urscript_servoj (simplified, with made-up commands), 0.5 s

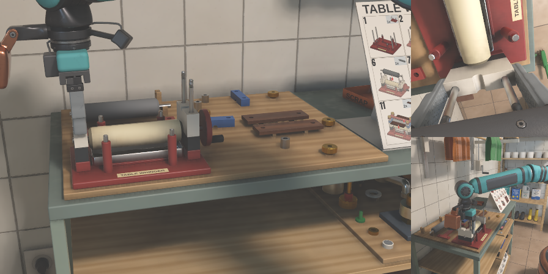R joints -35 28 72 0 80 -49, 771 497 865, -1 -1 -100, -100 10 1, 83. Camera -106 592 1149, 88 -32 -35, -35 -94 -1
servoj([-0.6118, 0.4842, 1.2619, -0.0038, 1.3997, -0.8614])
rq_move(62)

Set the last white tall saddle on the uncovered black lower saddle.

servoj([-0.6119, 0.4850, 1.2596, -0.0059, 1.3998, -0.8604])
rq_move(27)
